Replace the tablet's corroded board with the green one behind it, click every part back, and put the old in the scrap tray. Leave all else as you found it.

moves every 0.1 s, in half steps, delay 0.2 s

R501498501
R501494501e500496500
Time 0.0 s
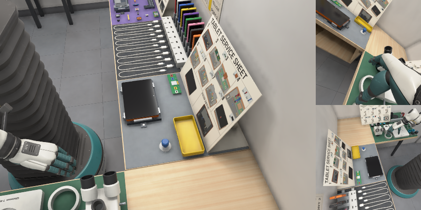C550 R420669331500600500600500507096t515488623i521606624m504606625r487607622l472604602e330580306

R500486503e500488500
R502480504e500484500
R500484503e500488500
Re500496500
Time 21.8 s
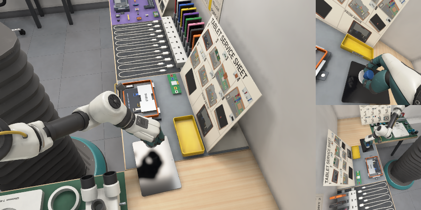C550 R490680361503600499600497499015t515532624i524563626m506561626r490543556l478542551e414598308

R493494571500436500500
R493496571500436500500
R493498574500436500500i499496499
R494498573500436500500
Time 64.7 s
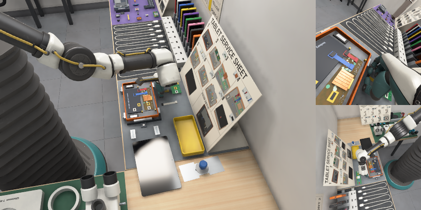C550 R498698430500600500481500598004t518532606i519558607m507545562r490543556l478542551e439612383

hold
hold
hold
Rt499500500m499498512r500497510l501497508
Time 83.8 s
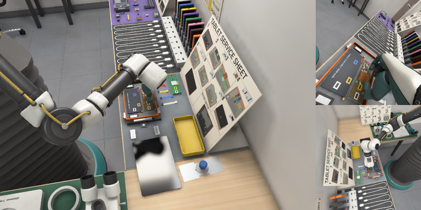C550 R486687417500600500482500598021t516522606i517571608m506544574r490541566l479540559e433632341

R499522501
R499526501
R499520501
R499510501
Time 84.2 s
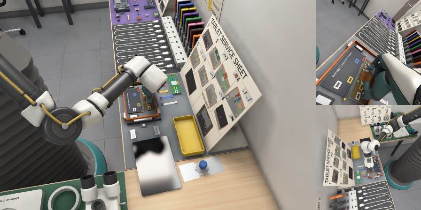C550 R486690417500600500482500598021t516522606i517571608m506544574r490541566l479540559e432633343

R499502499500500500500
hold
Rt501504500i501495500
R499496501
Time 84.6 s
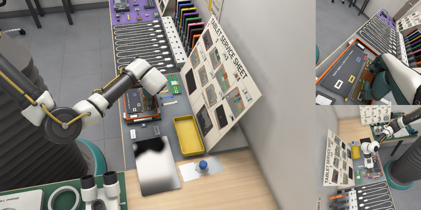C550 R486692417500600500482500598021t516522606i517571608m506544574r490541566l479540559e431634344

Rt501504500i501495500
Rt500503500i500495500
Ri500495500
Rt500499500i500498499
Rt500502499i501497498m500500497r500500497l500500498
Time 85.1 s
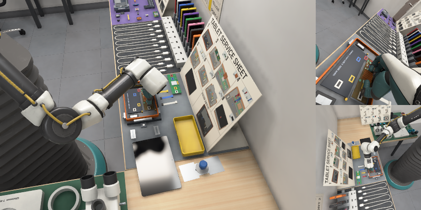C550 R486692417500600500482500598014t517525606i517566608m506544574r490541566l479540559e432634344

hold
Rt500505499i501495499m500500497l501500497
R497494500t500504499m500500497r500500497
R497490500i500494498m500500497l501501498
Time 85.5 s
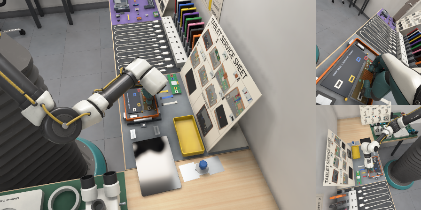C550 R486692417500600500482500598014t517526607i518566608m506544571r490541563l478540557e432634344

R499486501m500500497r500500497l500500498
R499482501m500500497r500500497l500500498
R499480501
R497480500m500500497r500501498l500501498
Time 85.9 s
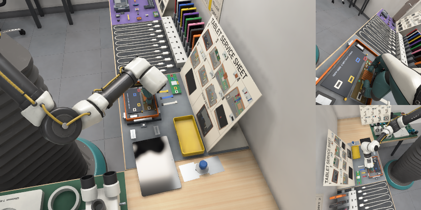C550 R486691417500600500482500598014t517526607i517566608m506544568r490540561l479540555e432634344

R497480500
R497480500
R499484501i501495498m500501499r500501499
hold
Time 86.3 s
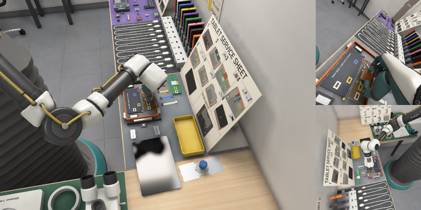C550 R486687417500600500482500598014t517526607i517566608m506544565r490541558l478541553e433632342

hold
hold
R504498517
R511498533
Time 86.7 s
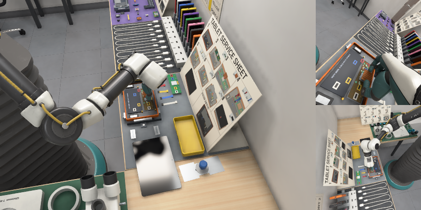C550 R486686417500600500482500598014t517526607i517566608m506545564r490542558l478541552e433631341

R519498554
R524498569
R529498587
R533498596499502499500
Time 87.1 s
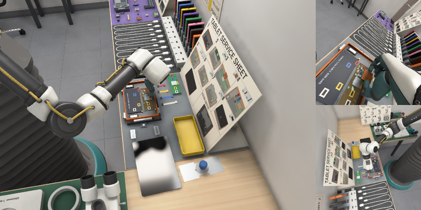C550 R489686424500600500482500598014t517526607i517566608m506545564r490542558l478541552e434635350

R533502596
R529510587
R519528563
R509542535
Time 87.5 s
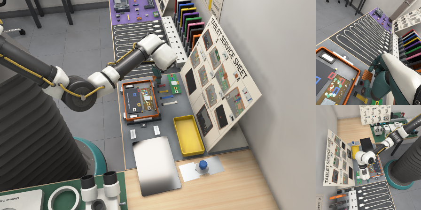C550 R496687443499600499483500598014t517526607i517566608m506545564r490542558l478541552e436637375

R504542511
R500530503t500503498i501496498
R499516499t500501499i500499499
Rt500499500i500501500
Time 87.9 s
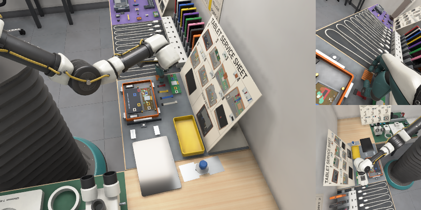C550 R498696450500600499483501598014t517526607i517566608m506545564r490542558l478541552e437633389

Rt499496500i499503500
Rt499494501i499505500
Rt499497500i499506500m500500502r500500501l500500501
Rt500499500
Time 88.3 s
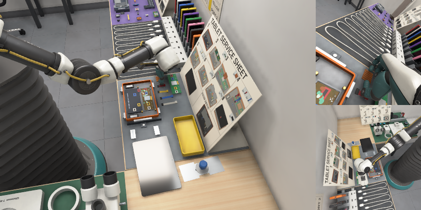C550 R498697450500600499483501598017t517524607i517567608m506545564r490542558l478541552e437633390

Ri500503500
Ri500502500
Ri500502500
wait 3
Ri500500501
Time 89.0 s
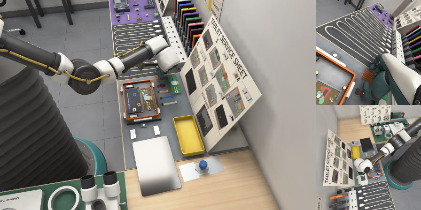C550 R498697450500600499483501598023t517521607i517573608m506545566r490542559l478541553e437633390

hold
R496496499
R496496499
hold
Ri500499500
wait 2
R497480500
R496464496t500504499i500496499m500499508r500498507l501498506
R492448482t500503499
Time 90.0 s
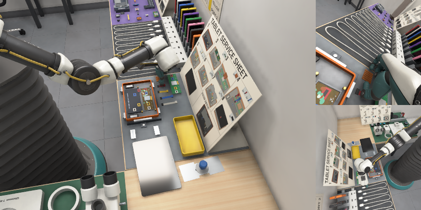C550 R498697450500600499483501598022t517521607i517573608m506545566r490542559l478541553e437633389

R485444463t500504498i501495498m500499503r500499503l501499502
R476460436t500499500i500499500m500500502r500500502l500500502
R468480413t500501499i500497499m500500499r500501500l500501500
R462494402t500498500i500499500m500500502r500500502l500500502
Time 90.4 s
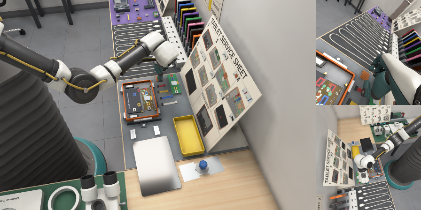C550 R496687445501600499483501598016t517525606i517568607m506543572r490540564l479539558e436636382

R463496406t500502499i500497499m500500499r500500499l500500499
R467498417501498501500t501501501i500502501m500500502r500500501l500500501
R473498434i500502501
R479502452t500500501l500500501
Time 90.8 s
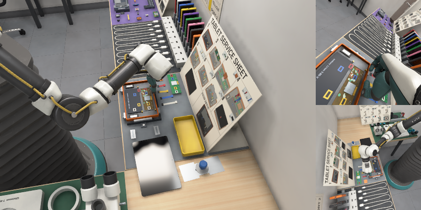C550 R490686426501600499483501598015t517525605i517566607m506543572r490540565l479539559e433637358

R485504468
R493502483
R497498495
hold
